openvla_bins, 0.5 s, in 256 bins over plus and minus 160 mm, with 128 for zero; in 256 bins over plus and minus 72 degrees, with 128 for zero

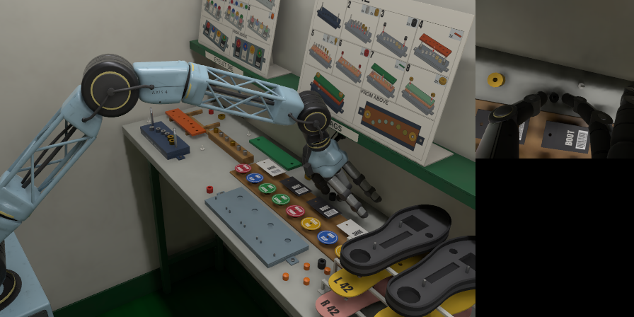R 258 90 1332, 31 72 62, 65 32 -69, 26, tips 0 -26 175, 30 123 158, 0 24 178, -30 125 157. Base. Camera 783, -1 -86 -51

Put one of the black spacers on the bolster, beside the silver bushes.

128 128 129 128 128 128 28 128 132 129 128 128 128 128 124 128 128 128 128 128 128 128
